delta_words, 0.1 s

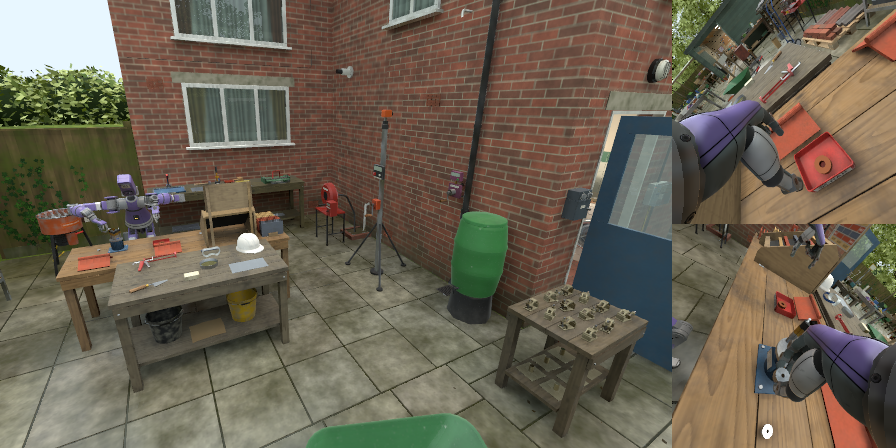R -2230 1161 2949, 1 100 -1, 100 -1 8, 19, tips 14 30 124, 24 64 125, 6 64 125, -11 42 56. L -1780 1094 3088, 10 100 1, -43 3 90, 49, tips 15 -3 124, 15 -90 125, 6 -44 74, -10 -40 66. Base. Camera 2097, 0 34 94, 100 -1 0

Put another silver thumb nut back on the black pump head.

R right 13 up 52 ccw 25 close 15t502512497i499494498m500494498r500500500 L right 0t500500500i500500500m500500500r500500500 B500500500
